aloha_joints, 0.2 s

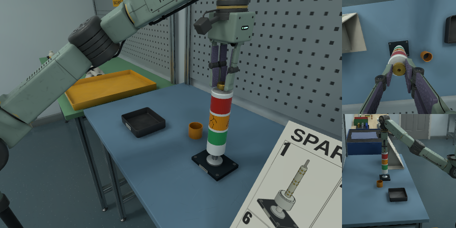R joints -24 121 82 53 68 114 134, 797 -75 267, 0 0 -100, -17 99 0, 26. Torso joints 602. Base. Camera 536 -465 429, 27 83 -49, 95 -32 -2
[-0.416, 2.120, 1.427, 0.930, 1.182, 1.993, 2.337, 0.22, 0.602, 0.000, 0.000, 0.000]

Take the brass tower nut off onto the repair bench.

[-0.419, 2.139, 1.464, 0.930, 1.147, 1.975, 1.909, 0.17, 0.602, 0.000, 0.000, 0.000]
